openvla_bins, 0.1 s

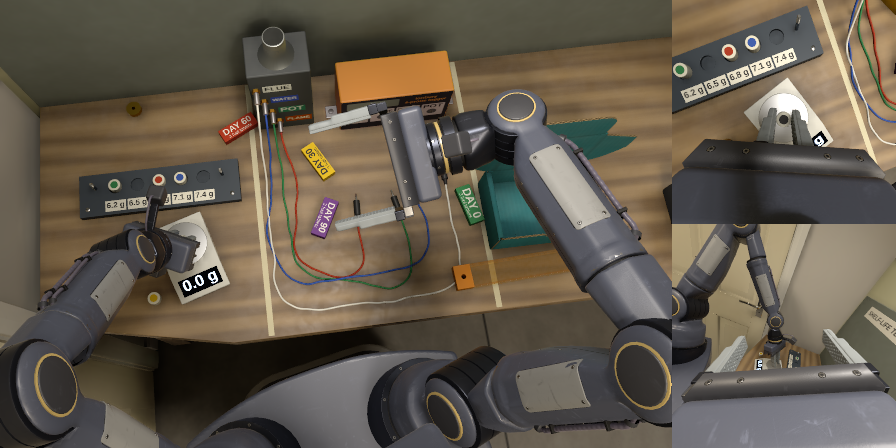R -4 -57 779, -96 25 10, -26 -95 -17, 110. L -264 26 1106, 13 -10 99, 95 31 -9, 21. Base. Camera 1965, 0 -27 -96

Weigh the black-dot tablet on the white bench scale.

128 128 128 128 128 128 255 128 128 129 128 128 128 41 128 128 128
